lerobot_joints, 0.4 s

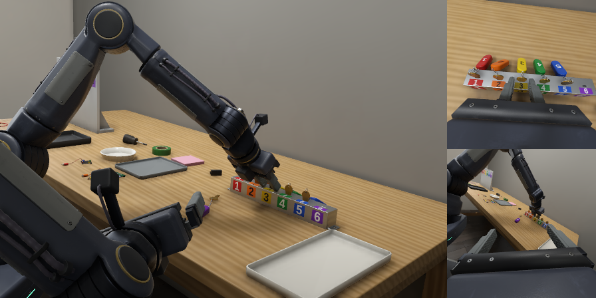R joints 8 33 2 101 64 81 21, 450 -47 151, -8 99 -7, 90 10 43, 110. L joints -2 31 -17 93 -76 37 95, 578 448 56, 42 58 -70, 81 -59 0, 30. Torso joints 373. Camera 626 -637 405, -15 96 -24, 98 17 6
{"right_j1.pos": 8.2, "right_j2.pos": 33.2, "right_j3.pos": 1.7, "right_j4.pos": 101.2, "right_j5.pos": 64.2, "right_j6.pos": 80.5, "right_j7.pos": 21.3, "right_grip.pos": 100, "left_j1.pos": -1.5, "left_j2.pos": 30.7, "left_j3.pos": -17.1, "left_j4.pos": 93.0, "left_j5.pos": -75.7, "left_j6.pos": 37.2, "left_j7.pos": 94.8, "left_grip.pos": 27, "t1.pos": 372.6}

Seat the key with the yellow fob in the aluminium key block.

{"right_j1.pos": 8.2, "right_j2.pos": 33.2, "right_j3.pos": 1.7, "right_j4.pos": 101.2, "right_j5.pos": 64.2, "right_j6.pos": 80.6, "right_j7.pos": 21.3, "right_grip.pos": 100, "left_j1.pos": -1.6, "left_j2.pos": 30.4, "left_j3.pos": -17.0, "left_j4.pos": 93.0, "left_j5.pos": -75.4, "left_j6.pos": 37.4, "left_j7.pos": 94.4, "left_grip.pos": 27, "t1.pos": 372.6}
